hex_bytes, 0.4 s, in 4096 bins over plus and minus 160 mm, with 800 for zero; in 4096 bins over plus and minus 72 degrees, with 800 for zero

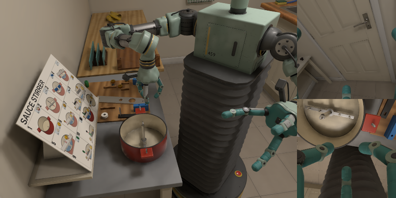R -18 564 731, 0 100 -2, 21 2 98, 46, tips 0 -31 147, 27 15 147, -27 16 146. L 228 394 345, -88 7 -47, -47 -7 88, 142, tips 0 82 147, 71 -41 147, -71 -41 147. Base. Camera 788, -2 62 79, 100 3 0

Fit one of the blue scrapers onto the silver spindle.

983B549DC8227FE751AD0800800800800800800800800800801805800800800800000800800800800800800800800800800800800
